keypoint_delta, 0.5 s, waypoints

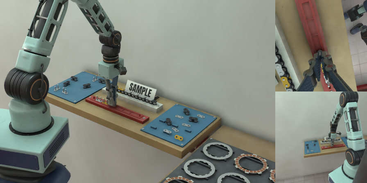R -109 923 1676, 0 100 0, -61 0 -80, 5. Base. Camera 1846, 0 47 89, 100 0 0

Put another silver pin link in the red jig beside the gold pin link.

R493506499517498508512501500 B500500500
